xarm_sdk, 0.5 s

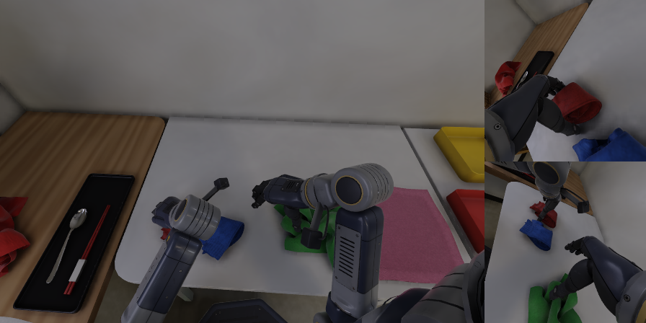R 337 -110 868, 0 0 -100, 65 76 0, 96, tips 15 -10 123, 21 102 125, 4 104 125, -12 105 121, -28 103 103. L 383 134 775, 1 1 -100, -67 -74 -2, 88, tips 15 5 124, 21 -98 126, 4 -98 125, -13 -99 122, -27 -96 107. Base. Head -6 52. Camera 107 -8 1371, 62 -6 -78, -10 -100 0
right.set_servo_cartesian([336.6, -110.2, 868.0, -180.0, -0.2, 139.8])
right.set_gripper_position(850)
right.move_thumb(15.2, -10.5, 123.5)
right.move_index(21.3, 102.2, 125.4)
right.move_middle(3.9, 103.9, 125.4)
right.move_ring(-12.4, 104.9, 121.3)
right.move_little(-28.1, 103.2, 102.9)
left.set_servo_cartesian([383.3, 133.7, 774.8, -179.1, 0.2, -42.3])
left.set_gripper_position(775)
left.move_thumb(15.1, 4.6, 124.2)
left.move_index(21.2, -98.0, 125.7)
left.move_middle(3.8, -97.9, 125.4)
left.move_ring(-12.9, -98.6, 121.5)
left.move_little(-27.2, -96.0, 106.5)
base.move(0.0, 0.0, 0.0)
head.move(-5.6, 51.5)

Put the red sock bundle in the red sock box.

right.set_servo_cartesian([336.5, -110.2, 868.0, -180.0, -0.2, 139.8])
right.move_thumb(15.2, -10.6, 123.5)
right.move_index(21.4, 104.3, 125.3)
right.move_middle(3.9, 104.1, 125.4)
right.move_ring(-12.5, 105.3, 121.6)
right.move_little(-27.9, 102.6, 103.7)
left.set_servo_cartesian([383.3, 133.7, 775.0, -179.1, 0.2, -42.4])
left.set_gripper_position(441)
left.move_thumb(15.2, -17.1, 124.4)
left.move_index(21.1, -79.4, 125.8)
left.move_middle(3.8, -76.9, 125.5)
left.move_ring(-12.8, -77.1, 121.6)
left.move_little(-27.6, -79.2, 109.0)
base.move(-0.1, -0.1, 0.0)
